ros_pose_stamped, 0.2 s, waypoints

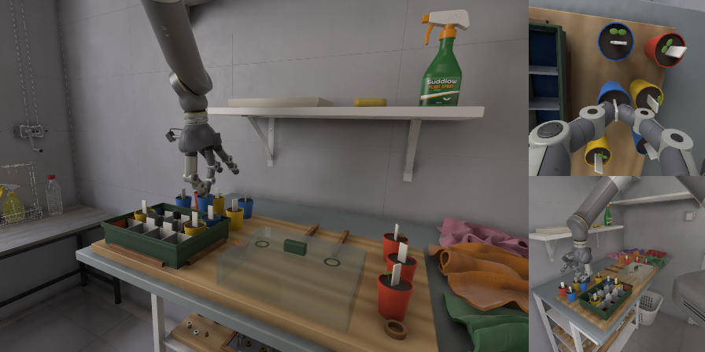R 481 454 118, 12 10 -99, 75 64 16, 0, tips 0 -13 175, 30 121 160, 0 9 177, -30 121 160. Base. Camera 326 -269 294, 42 89 -19, 91 -42 3
pose: {position: {x: 0.4814, y: 0.4537, z: 0.1182}, orientation: {x: 0.415, y: 0.906, z: 0.074, w: 0.035}}
gripper: {position: 0.0000}
thumb: {thumb_x: 0.0000, thumb_y: -0.0129, thumb_z: 0.1755}
index: {index_x: 0.0303, index_y: 0.1209, index_z: 0.1602}
middle: {middle_x: 0.0000, middle_y: 0.0086, middle_z: 0.1775}
ring: {ring_x: -0.0303, ring_y: 0.1212, ring_z: 0.1600}
base: {forward: 0.0000, left: 0.0000, turn_left: 0.000}

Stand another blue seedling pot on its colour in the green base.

pose: {position: {x: 0.4785, y: 0.4516, z: 0.1548}, orientation: {x: 0.416, y: 0.906, z: 0.073, w: 0.035}}
thumb: {thumb_x: 0.0000, thumb_y: -0.0024, thumb_z: 0.1710}
index: {index_x: 0.0303, index_y: 0.1131, index_z: 0.1660}
middle: {middle_x: 0.0000, middle_y: -0.0063, middle_z: 0.1694}
ring: {ring_x: -0.0303, ring_y: 0.1139, ring_z: 0.1658}
base: {forward: -0.0001, left: 0.0000, turn_left: 0.000}
